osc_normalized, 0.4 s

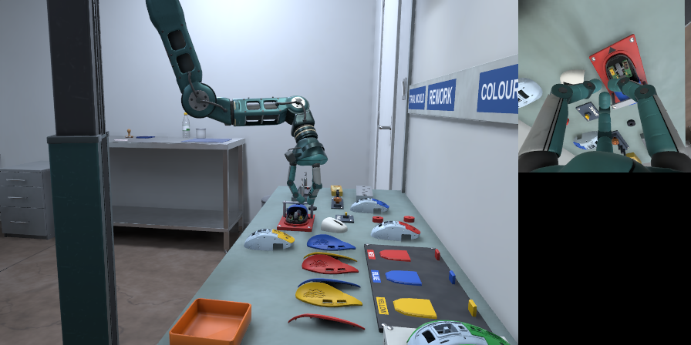R 454 -107 82, 0 0 -100, -18 98 0, 12, tips 0 -14 152, 12 7 153, -13 7 153. Base. Camera 75 -1167 325, 22 96 -15, 97 -23 0

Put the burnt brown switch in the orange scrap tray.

[-0.133, 0.093, -0.012, 0.012, 0.002, -0.192, 0.84, 0.000, 0.000, 0.000, 0.000, 0.000, 0.000, 0.000, 0.000, 0.000, 0.000, 0.000, 0.000]
